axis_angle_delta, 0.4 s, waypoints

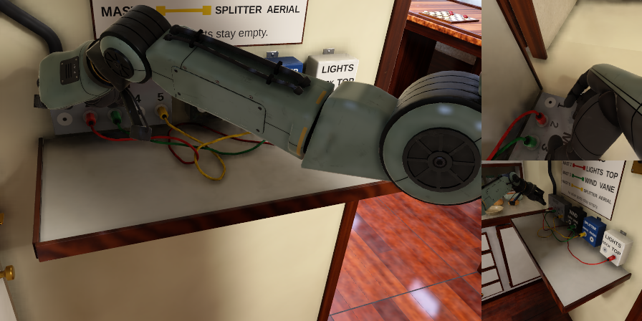R 822 244 112, 66 -48 -57, 55 83 -7, 33, tips 20 20 135, 21 91 133, 8 52 88, -13 49 78. Camera 160 463 415, 65 -55 -52, -62 -79 6

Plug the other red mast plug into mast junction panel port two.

position: -1.9 -1.3 0.9; rotation: 0.21 -0.28 -0.94 17.5; gripper: 4.6; thumb: 0.0 -1.0 1.4; index: -0.2 1.0 1.7; middle: 0.0 0.0 0.2; ring: 0.0 -0.1 0.1
